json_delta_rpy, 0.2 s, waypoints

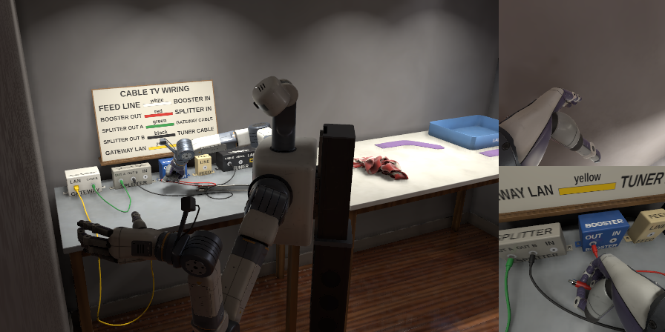R 620 -494 39, 51 29 -81, 11 -96 -27, 2, tips 18 34 106, 19 56 107, 7 45 63, -10 43 56, -22 42 50. L 370 502 385, 75 -66 1, -66 -75 -9, 96, tips 15 12 123, 21 -106 124, 4 -106 125, -13 -107 122, -28 -104 102. Base. Camera -66 1326 849, 15 -92 -36, -99 -16 0

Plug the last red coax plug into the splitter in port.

{"right": {"position": {"x": 20.1, "y": -0.7, "z": 1.2}, "rotation": {"roll": 6.0, "pitch": 1.7, "yaw": -12.9}, "grip": 0.00, "thumb": {"thumb_x": 0.4, "thumb_y": 5.3, "thumb_z": -3.1}, "index": {"index_x": 1.1, "index_y": -7.9, "index_z": -4.3}, "middle": {"middle_x": 0.0, "middle_y": -0.8, "middle_z": 0.7}, "ring": {"ring_x": -0.1, "ring_y": -0.5, "ring_z": 0.2}, "little": {"little_x": 0.7, "little_y": -0.8, "little_z": 0.6}}, "left": {"position": {"x": -0.1, "y": 0.0, "z": -0.1}}, "base": {"forward": 0.1, "left": -0.1, "turn_left": 0.0}}
